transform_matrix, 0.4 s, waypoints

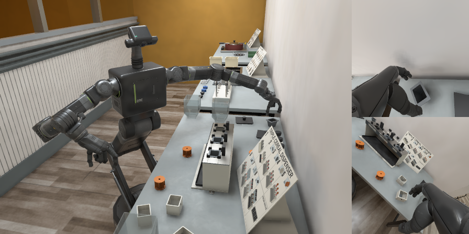R 436 -402 253, 1 1 -100, 63 77 1, 80, tips 15 -1 124, 23 95 125, 7 95 125, -10 41 67, -21 39 60. L 339 818 108, 1 1 -100, -25 -97 -2, 81, tips 15 1 125, 24 -95 126, 6 -95 125, -10 -41 66, -22 -39 59. Base. Camera 1346 -665 831, -76 52 -40, 58 82 -4
right matrix: -0.774 0.633 0.011 0.436 0.633 0.774 0.007 -0.402 -0.003 0.012 -1.000 0.253; gripper: 0.080; thumb: 0.015 -0.001 0.124; index: 0.023 0.095 0.125; middle: 0.007 0.095 0.125; ring: -0.010 0.041 0.067; little: -0.021 0.039 0.060
left matrix: 0.968 -0.249 0.010 0.339 -0.249 -0.968 0.013 0.818 0.007 -0.015 -1.000 0.108; gripper: 0.081; thumb: 0.015 0.001 0.125; index: 0.024 -0.095 0.126; middle: 0.006 -0.095 0.125; ring: -0.010 -0.041 0.066; little: -0.022 -0.039 0.059
base: 0.000 0.000 0.000

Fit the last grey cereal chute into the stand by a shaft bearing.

right matrix: -0.774 0.633 0.011 0.436 0.633 0.774 0.008 -0.402 -0.003 0.013 -1.000 0.253; thumb: 0.015 0.000 0.124; middle: 0.007 0.094 0.125; little: -0.021 0.039 0.059
left matrix: 0.972 -0.235 0.007 0.337 -0.235 -0.972 0.013 0.822 0.004 -0.015 -1.000 0.087; gripper: 0.080; index: 0.023 -0.095 0.126; ring: -0.010 -0.041 0.065
